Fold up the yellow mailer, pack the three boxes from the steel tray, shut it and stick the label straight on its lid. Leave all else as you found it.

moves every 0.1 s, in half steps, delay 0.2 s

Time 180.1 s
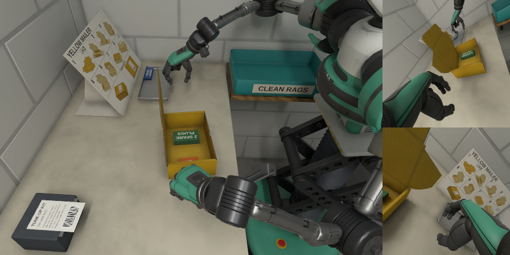C544 R489639460500600506400500496043t515518624i524576626m506577625r490540566l479539559e579584513 L504633327492599512557514419032t515477625i524430626m506430625r490460566l479461560e589634305

R432506601e488498492
R432506601502502500500e481498485
R432506601502502502500e471500479
R432504599502502502500
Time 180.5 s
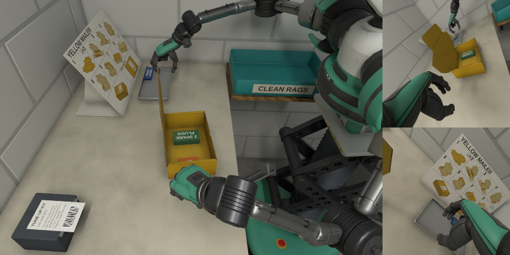C544 R473640483501600507400501497043t515518624i524576626m506577625r490540566l479539559e577584511 L504633327492599512557514419032t515477625i524430626m506430625r490460566l479461560e589635305

R434506599502502502500
R436506592
R441510585502502502500
R454520566
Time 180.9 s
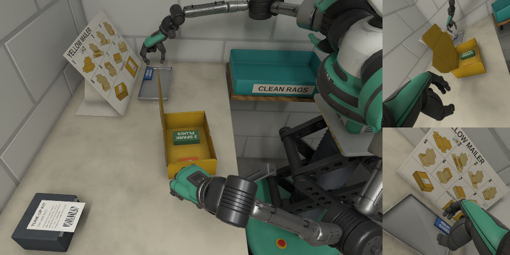C544 R461641500500600508400500498043t515518624i524576626m506577625r490540566l479539559e569586504 L504633327492599512557514419032t515477625i524430626m506430625r490460566l479461560e589634305

R470538543
R484540522
R493526507
hold
